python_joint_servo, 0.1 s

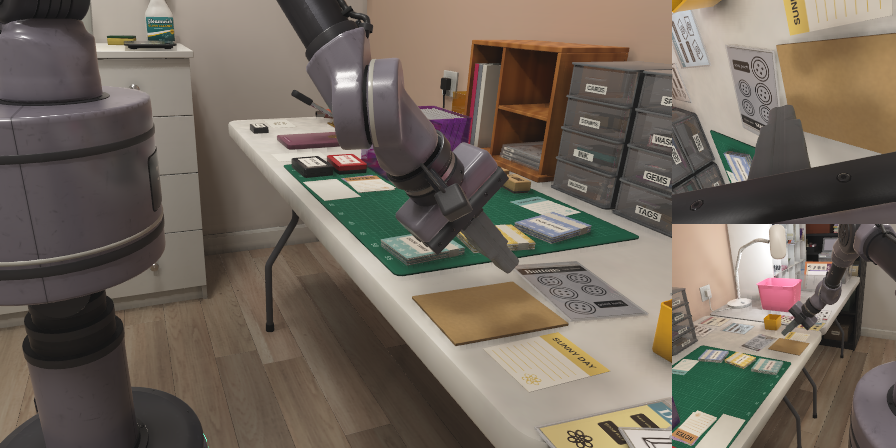R joints 55 66 73 62 43 -38, 533 -457 809, 70 2 -72, -72 -1 -70, 0. Torso joints 108. Camera 142 -926 1075, 33 87 -37, 94 -35 2
arm.servo_j([0.963, 1.158, 1.280, 1.090, 0.759, -0.668])
arm.gripper.move(0.000)
torso.move(0.108)

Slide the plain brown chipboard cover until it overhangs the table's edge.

arm.servo_j([0.957, 1.165, 1.280, 1.138, 0.741, -0.692])
arm.gripper.move(0.001)
